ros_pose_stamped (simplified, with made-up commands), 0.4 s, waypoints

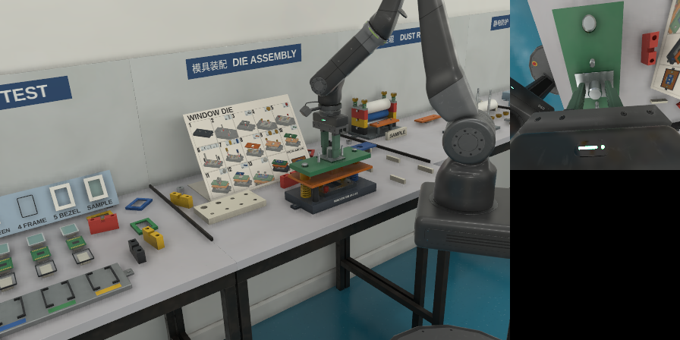R 437 -91 146, 0 0 -100, 81 -58 0, 36. Base. Camera 127 1200 600, 38 -86 -35, -92 -38 -7
pose: {position: {x: 0.4366, y: -0.0913, z: 0.1460}, orientation: {x: 0.890, y: 0.457, z: 0.000, w: 0.000}}
gripper: {position: 0.0360}
base: {forward: 0.0000, left: 0.0000, turn_left: 0.000}

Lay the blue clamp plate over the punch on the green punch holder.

pose: {position: {x: 0.4371, y: -0.0907, z: 0.1491}, orientation: {x: 0.890, y: 0.457, z: 0.000, w: -0.001}}
gripper: {position: 0.0357}
base: {forward: 0.0001, left: -0.0001, turn_left: 0.000}
